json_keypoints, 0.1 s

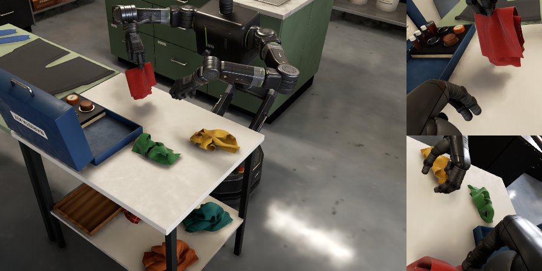R 514 -128 196, 2 2 -100, 54 84 2, 0, tips 14 38 125, 21 47 125, 7 50 126, -10 43 56, -22 41 51. L 492 94 121, -27 -21 -94, -59 81 -1, 46, tips 15 -16 124, 24 -77 125, 6 -78 125, -10 -40 66, -21 -39 59. Base. Camera 1643 998 1044, -65 -45 -61, -59 81 3
{"right": {"points": [512.6, -129.7, 316.1, 509.1, -136.0, 195.9, 519.8, -119.2, 196.3], "thumb": [13.9, 37.7, 125.5], "index": [20.8, 47.5, 124.7], "middle": [7.2, 50.3, 126.0], "ring": [-10.0, 42.8, 56.0], "little": [-21.9, 41.5, 50.6]}, "left": {"points": [524.4, 119.3, 233.9, 472.4, 120.9, 120.8, 511.1, 67.3, 121.6], "thumb": [15.2, -16.1, 124.3], "index": [23.8, -76.9, 125.2], "middle": [6.3, -77.5, 125.4], "ring": [-10.0, -40.1, 66.4], "little": [-21.0, -39.1, 59.2]}, "base": [0.0, 0.0, 0.000]}

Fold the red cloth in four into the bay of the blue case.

{"right": {"points": [511.2, -130.4, 318.9, 507.5, -138.9, 198.9, 515.3, -120.5, 199.0], "thumb": [17.6, 65.3, 114.1], "index": [19.5, 36.6, 119.9], "middle": [4.6, 37.6, 118.6], "ring": [-10.2, 43.0, 55.9], "little": [-21.5, 41.5, 50.5]}, "left": {"points": [536.8, 125.4, 231.7, 476.2, 116.9, 123.3, 518.0, 66.0, 124.0], "thumb": [15.3, -15.9, 124.3], "index": [24.0, -77.3, 125.2], "middle": [5.6, -77.1, 125.3], "ring": [-10.0, -40.2, 66.6], "little": [-21.5, -39.0, 59.2]}}
